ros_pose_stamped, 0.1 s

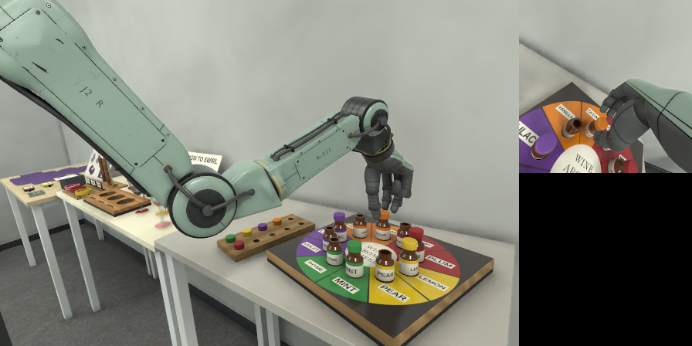R 718 172 109, 0 0 -100, 89 46 0, 42, tips 20 25 148, 31 86 150, 8 86 150, -13 50 72. Base. Camera 307 -401 384, 19 95 -24, 97 -22 -8
pose: {position: {x: 0.7180, y: 0.1718, z: 0.1086}, orientation: {x: -0.521, y: -0.853, z: 0.001, w: 0.001}}
gripper: {position: 0.0422}
thumb: {thumb_x: 0.0197, thumb_y: 0.0247, thumb_z: 0.1482}
index: {index_x: 0.0308, index_y: 0.0857, index_z: 0.1498}
middle: {middle_x: 0.0081, middle_y: 0.0862, middle_z: 0.1498}
ring: {ring_x: -0.0135, ring_y: 0.0499, ring_z: 0.0724}
base: {forward: 0.0000, left: 0.0000, turn_left: 0.000}

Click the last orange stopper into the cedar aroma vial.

pose: {position: {x: 0.7092, y: 0.1814, z: 0.1325}, orientation: {x: -0.514, y: -0.858, z: 0.001, w: 0.001}}
gripper: {position: 0.0480}
thumb: {thumb_x: 0.0193, thumb_y: 0.0216, thumb_z: 0.1481}
index: {index_x: 0.0304, index_y: 0.0891, index_z: 0.1498}
middle: {middle_x: 0.0081, middle_y: 0.0891, middle_z: 0.1498}
ring: {ring_x: -0.0135, ring_y: 0.0490, ring_z: 0.0784}
